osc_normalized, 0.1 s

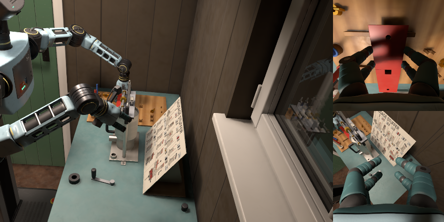R 534 -290 1219, 46 54 -71, 76 -64 0, 28, tips 19 -22 131, 19 22 131, -19 22 131, -19 -23 131. L 506 421 841, 0 0 -100, 100 1 0, 59, tips 19 37 130, 19 -38 131, -19 -38 131, -19 37 131. Base. Camera 571 -1144 1870, 11 82 -57, 99 -4 13

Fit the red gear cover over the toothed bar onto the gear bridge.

[0.000, 0.000, 0.000, 0.000, 0.000, 0.000, 0.49, 0.000, 0.000, 0.000, 0.000, 0.000, 0.000, 0.000, 0.000, 0.000, 0.000, 0.000, 0.000, -0.014, -0.053, 0.095, -0.013, -0.003, -0.146, 0.22, 0.000, 0.000, 0.000, 0.000, 0.000, 0.000, 0.000, 0.000, 0.000, 0.000, 0.000, 0.000, 0.000, 0.000, 0.000]
